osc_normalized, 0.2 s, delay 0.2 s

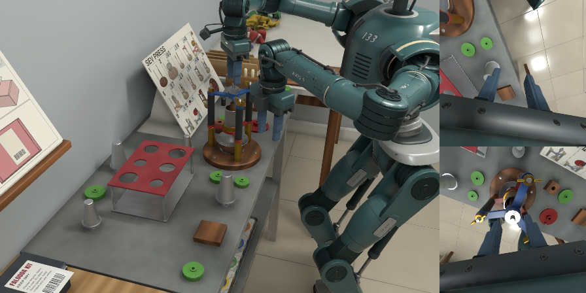R 476 -16 267, 0 0 -100, 27 -96 0, 39. L 405 228 222, 0 0 -100, -59 81 0, 42. Base. Camera 598 1271 828, -5 -85 -53, -100 6 1

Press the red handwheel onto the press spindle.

[-0.042, -0.150, 0.029, 0.000, 0.000, 0.000, 0.28, -0.174, -0.220, -0.017, -0.016, 0.019, 0.229, 0.24, 0.000, 0.000, 0.000]
